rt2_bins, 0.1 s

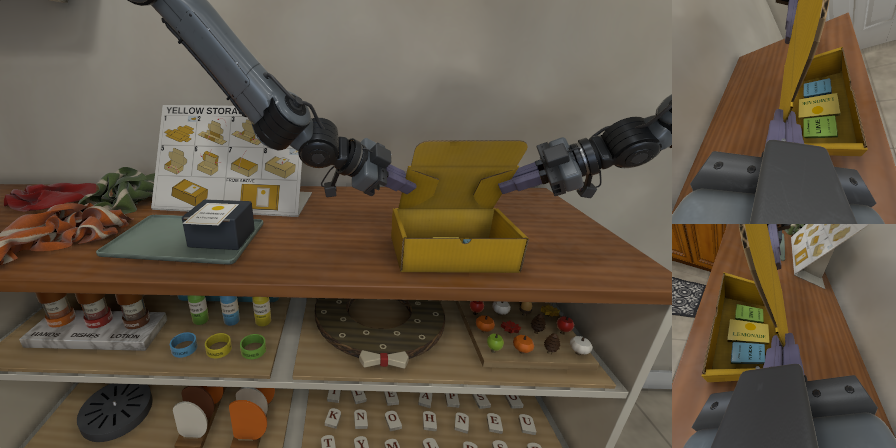R 262 -94 150, 28 84 -46, 84 1 54, 6. L 258 103 149, 30 -83 -46, -84 0 -55, 5. Base. Camera -456 219 383, 91 4 -41, 4 -100 -1

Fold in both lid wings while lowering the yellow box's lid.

0 124 128 125 128 113 127 255 125 128 125 129 114 128 255 128 128 128
